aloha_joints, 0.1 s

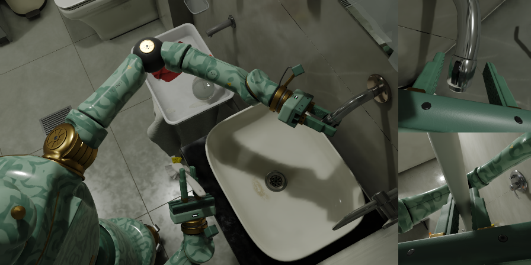R joints 53 -20 -57 62 -47 64 -103, 385 287 283, -32 75 58, 79 55 -27, 16. L joints -56 104 65 85 34 8 92, 693 479 354, 97 -24 -1, -19 -80 57, 55. Torso joints 227. Camera 581 25 1206, -20 37 -91, 94 32 -8
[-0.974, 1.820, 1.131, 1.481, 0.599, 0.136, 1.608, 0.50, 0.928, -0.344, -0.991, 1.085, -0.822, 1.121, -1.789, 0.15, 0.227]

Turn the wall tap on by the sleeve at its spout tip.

[-0.966, 1.819, 1.122, 1.482, 0.596, 0.138, 1.612, 0.13, 0.928, -0.344, -0.991, 1.085, -0.821, 1.121, -1.789, 0.00, 0.227]
